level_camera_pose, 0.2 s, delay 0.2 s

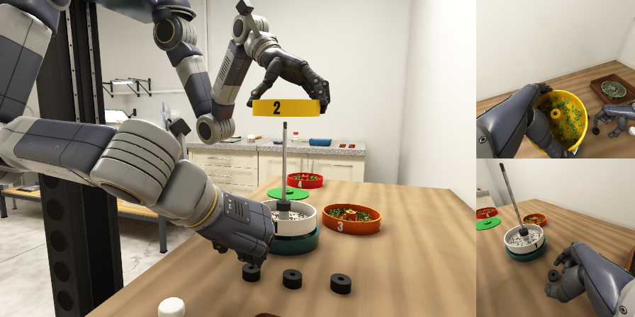R 5 209 424, -5 81 59, 100 0 8, 26, tips 15 18 124, 15 76 126, 7 43 74, -10 40 66, -21 39 60. L 92 -11 570, -18 88 -43, -92 0 38, 96, tips 16 24 116, 21 -117 118, 5 -117 120, -12 -113 118, -28 -107 101. Base. Camera 268, 0 16 99, 100 1 0
R501552356495581559600500508026t500500500i500500500m500500500r500500500l500500500 L523497393482588457408500538096t500500500i500500500m500500500r500500500l500500500 B500500500

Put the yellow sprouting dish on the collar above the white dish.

R501552356496581559600500508027m500500499 L523499393483588457408501538096t498498501i498511504m501504501r501506501
